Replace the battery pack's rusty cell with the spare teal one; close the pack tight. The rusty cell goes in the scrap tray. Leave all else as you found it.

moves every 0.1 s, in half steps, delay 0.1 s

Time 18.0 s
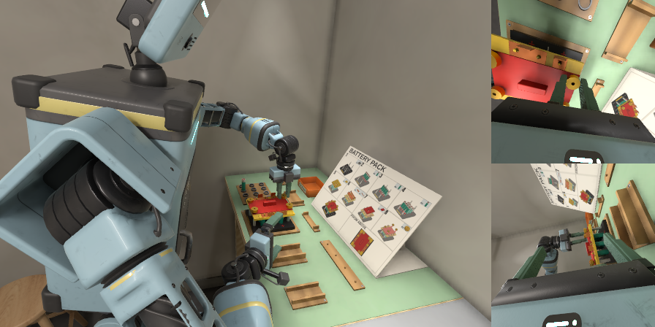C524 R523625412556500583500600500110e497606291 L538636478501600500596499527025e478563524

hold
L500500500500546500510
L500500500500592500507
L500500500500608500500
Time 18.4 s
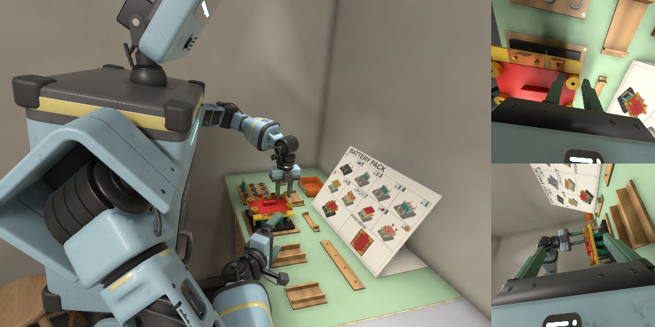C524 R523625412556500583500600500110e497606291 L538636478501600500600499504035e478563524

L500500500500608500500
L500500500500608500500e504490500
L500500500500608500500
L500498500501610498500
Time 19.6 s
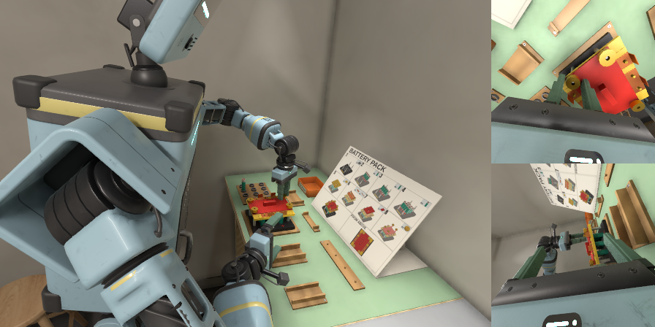C524 R523625412556500583500600500110e497606291 L538636478501600500426500433032e480560524

L500500500500610500500
L500498500500608500500
L500500500500608500500
L500500500500608500500
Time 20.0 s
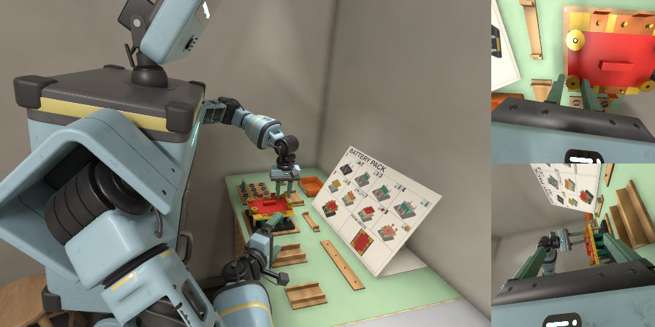C524 R523625412556500583500600500110e497606291 L538636478501600500400501509032e480559525

L500500500500608500500
L500500500500608500500e505490498
L500500500502610501500
L502500501500610500500
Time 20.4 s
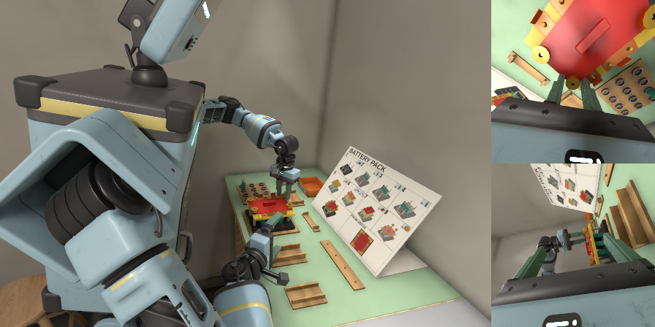C524 R523625412556500583500600500110e497606291 L538636478501600500438501579032e481558525

L500500500500608500500
L500500500500608500500
L500500500500602500500e504492497
L500500500500568500500
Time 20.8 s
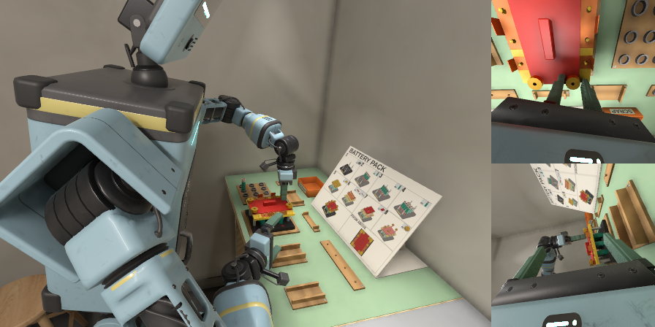C524 R523625412556500583500600500110e497606291 L538636478501600500515500599032e481557524

L500500500500532500483
L500502500502508501500
L500500500500488500500
L500498500500448500500
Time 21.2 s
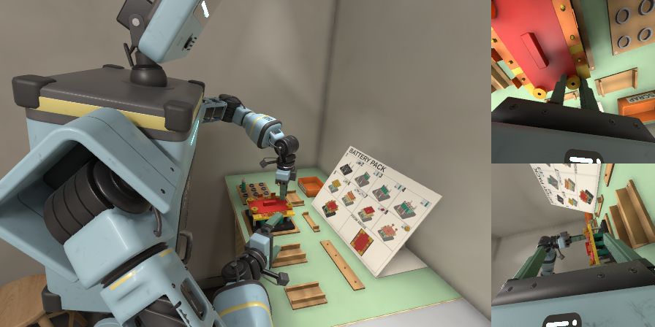C524 R523625412556500583500600500110e497606291 L538636478501600500536500593025e481556524

L500498500500412500500
L500498500500394500500
L500498500500390500500
L500498500500392500500e500500500
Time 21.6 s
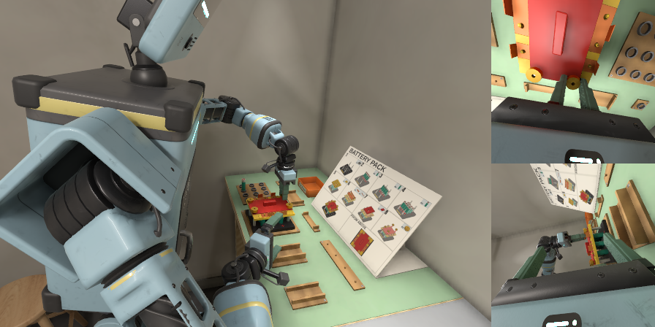C524 R523625412556500583500600500110e497606291 L538636478501600500471500596025e481557524

L500498500500392500500
L500498500500390500500
L500498500500390500500
L500498500500392500500
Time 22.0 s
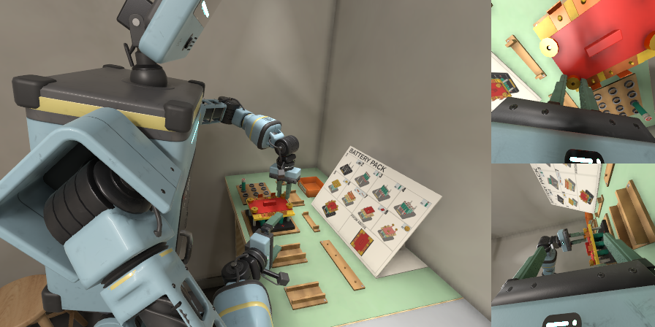C524 R523625412556500583500600500110e497606291 L538636478501600500410501544025e480558524

L500498500500392500500e500500500
L500498500500390500500
L500498500500390500500
L500498500500392500500
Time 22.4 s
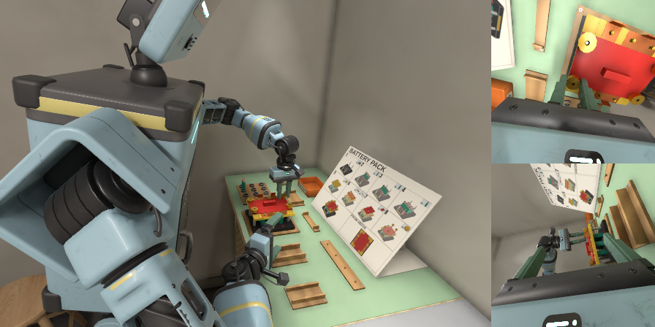C524 R523625412556500583500600500110e497606291 L538636478501600500407500464025e480559524

L500498500500392500500
L500498500500390500500e499500502
L500498500500390500500
L500498500500392500500
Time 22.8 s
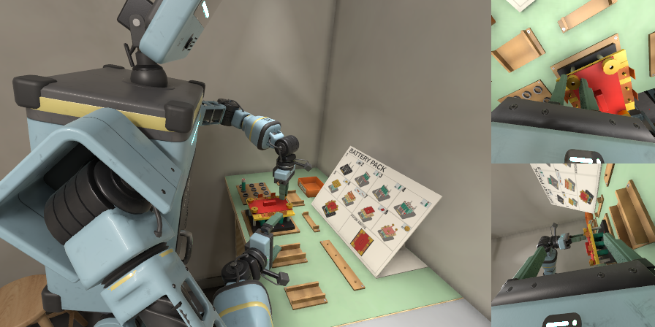C524 R523625412556500583500600500110e497606291 L538636478501600500462500407025e480560524

L500498500500392500500
L500498500500390500500
L500498500500390500500e500500500
L500498500500392500500
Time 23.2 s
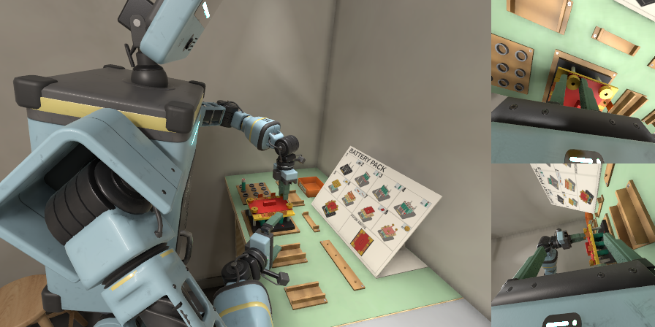C524 R523625412556500583500600500110e497606291 L538636478501600500542499409025e479562525

L500498500500390500500
L500498500500390500500
L500498500500392500500
L500498500500392500500e500500500
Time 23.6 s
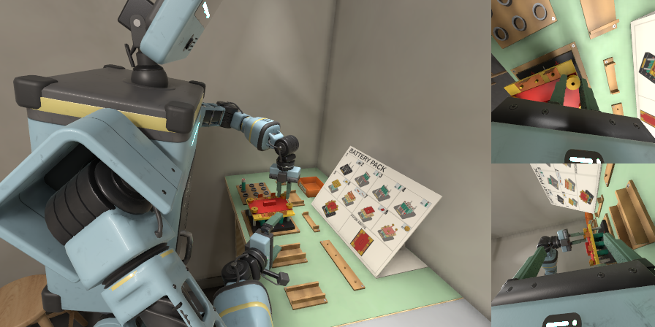C524 R523625412556500583500600500110e497606291 L538636478501600500595499469025e479563525

L500498500500398500500
L500498500500436500500
L500498500500478500500
hold
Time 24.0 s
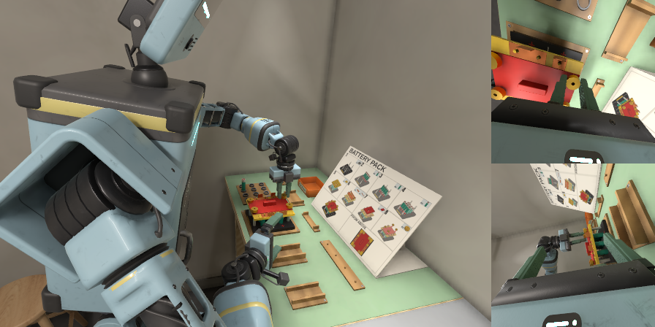C524 R523625412556500583500600500110e497606291 L538636478501600500596499527025e478563525

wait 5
L500496500
hold
hold
L500496500500544500510
L500496500500590500508
L500496500500608500500
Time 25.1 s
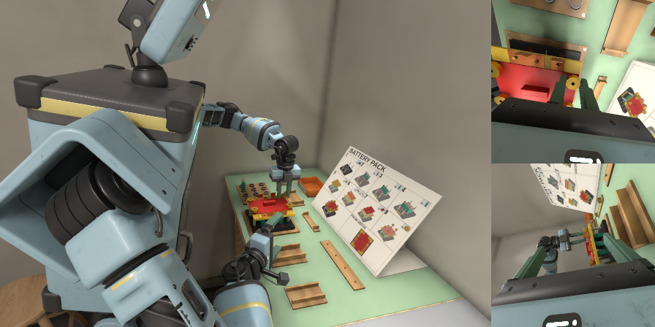C524 R523625412556500583500600500110e497606291 L538636478501600500600499504032e478563525

L498502499500608500500e503490499
L500502500500608500500
L500500500500610500500
L498502499500610500500
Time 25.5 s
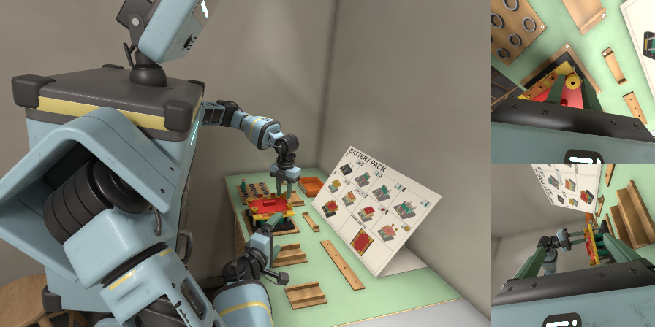C524 R523625412556500583500600500110e497606291 L538635478501600500572499430033e479562524

L500500500500608500500
L500500500500608500500e504490500
L500500500500608500500
L500498500500608500500
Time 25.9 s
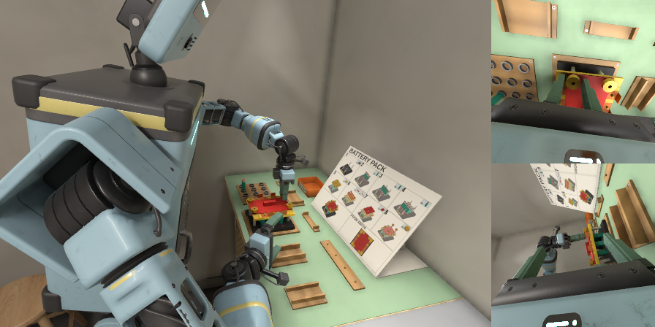C524 R523625412556500583500600500110e497606291 L538636478501600500498500400033e479561524

L497500501500610500500
L500500500500610500500
L500500500500608500500
L500500500500608500500e504490500
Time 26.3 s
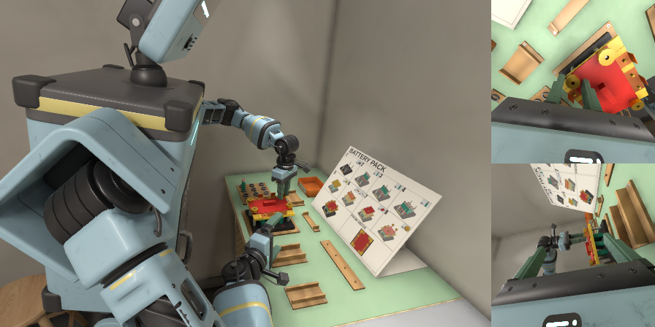C524 R523625412556500583500600500110e497606291 L538636478500600500425500434033e480560524

L500500500500608500500
L500500500500608500500
L500500500500608500500
L500500500500608500500
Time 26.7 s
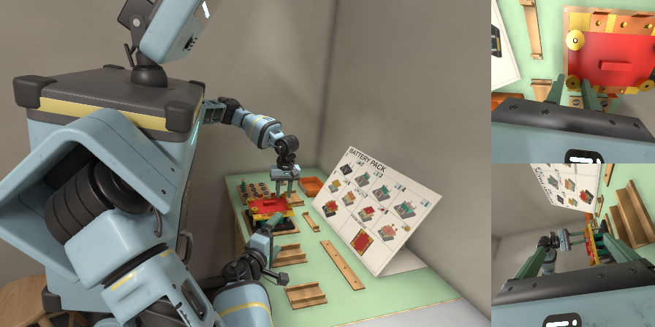C524 R523625412556500583500600500110e497606291 L538636478501600500400501509033e480559524

L500500500500608500500e503490499
L500500500500610500500
L502498501500610500500
L500502500500608500500
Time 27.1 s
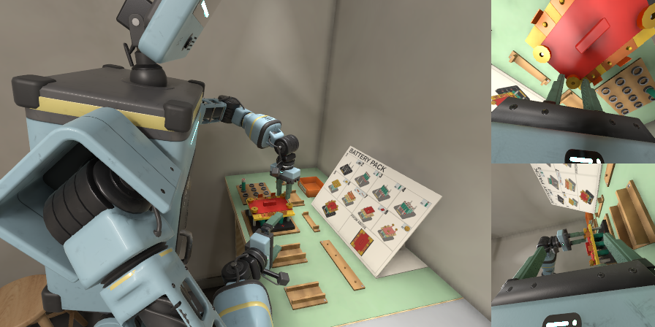C524 R523625412556500583500600500110e497606291 L538636478501600500439501579033e480557524

L500500500500608500500
L500500500502608501500e504492500
L500500500502602501500
L501498498500570500500
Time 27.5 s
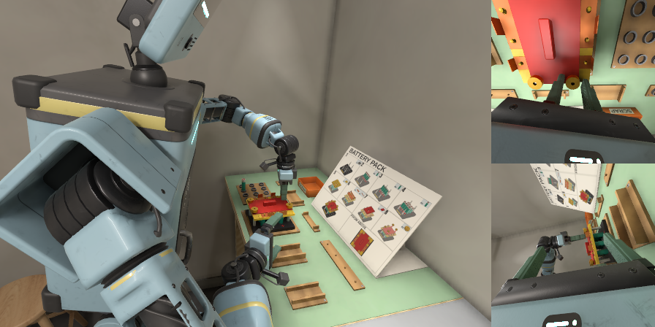C524 R523625412556500583500600500110e497606291 L538636478501600500515499599033e481557524

L500498500500532500483
L500500500500506500500
L500500500500488500500
L500500500500450500500
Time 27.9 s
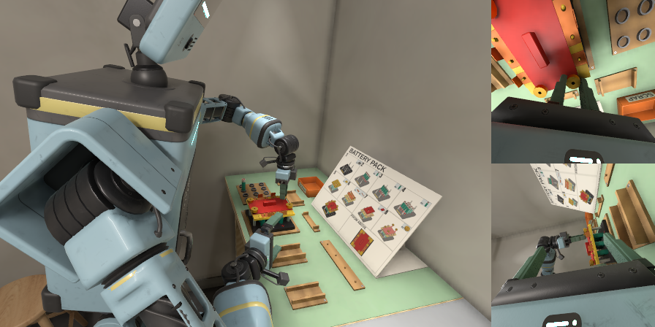C524 R523625412556500583500600500110e497606291 L538635478501600500536499593025e481556524

L500500500500412500500
L500500500500394500500e500500500
L500500500500392500500
L500500500498390499500
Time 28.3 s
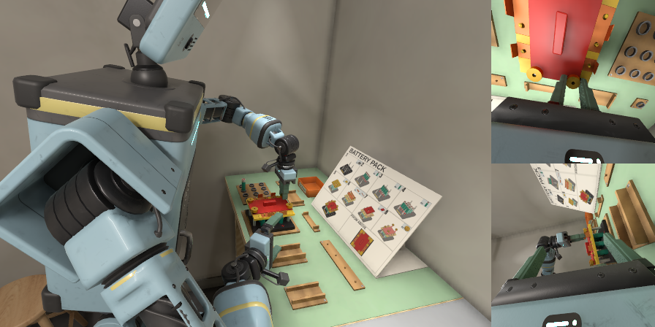C524 R523625412556500583500600500110e497606291 L538635478501600501472500596025e481557524

L500500500498390499500
L500500500500390500500
L500500500500392500500e500500500
L500500500500392500500
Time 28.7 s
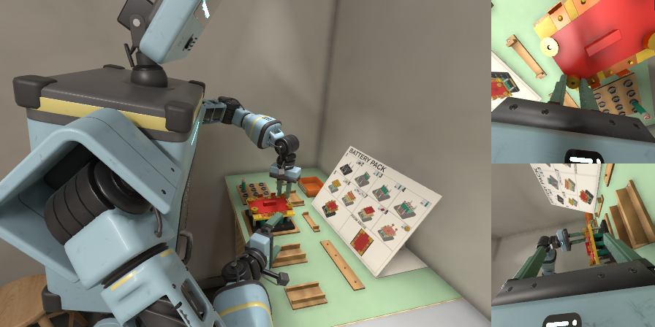C524 R523625412556500583500600500110e497606291 L538635478501600500410500544025e480558524

L500500500500390500500
L500500500500390500500
L500500500500392500500
L500500500500392500500
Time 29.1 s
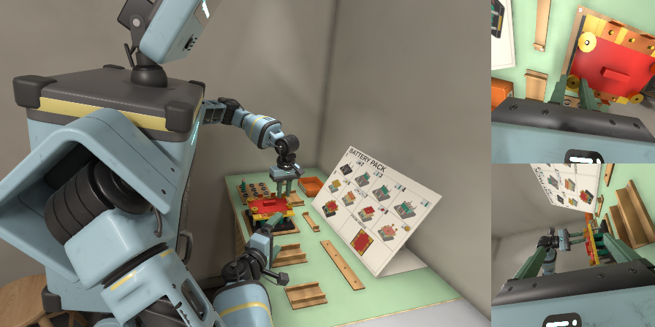C524 R523625412556500583500600500110e497606291 L538635478500600500406500465025e480559524

L500500500501390498500e499500502
L500500500501390498500
L500500500500392500500
L500500500500392500500
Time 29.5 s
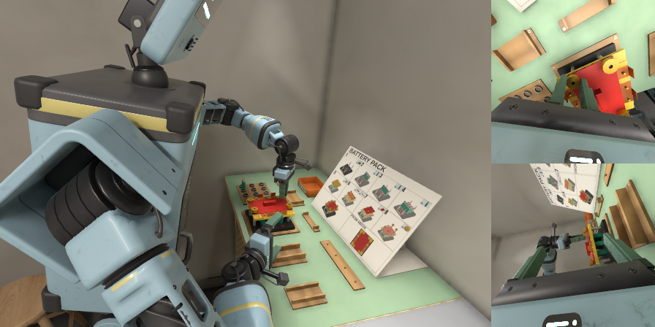C524 R523625412556500583500600500110e497607291 L538635478501600500462500408025e480560525

L500500500500390500500
L500500500500390500500e498500499
L500500500500392500500
L500500500500392500500
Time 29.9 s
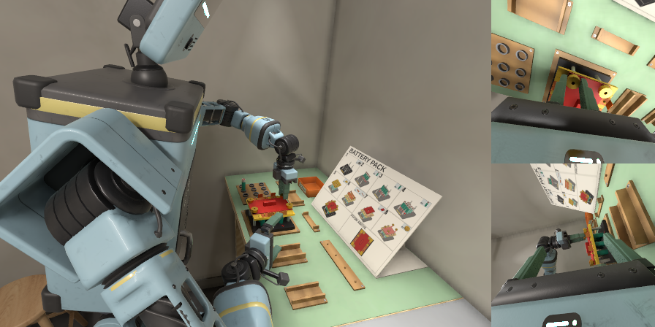C524 R523625412556500583500600500110e497606291 L538635478501600500542499409025e479561525

L500500500500390500500
L500500500500390500500
L500500500500390500500e500502500
L500500500500392500500
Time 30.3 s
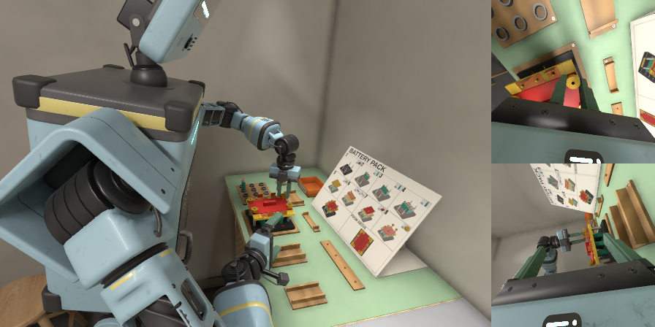C524 R523625412556500583500600500110e497606291 L538635478501600500595499469025e479563524

L500500500500398500500
L500500500500436500500
L500500500500478500500
hold
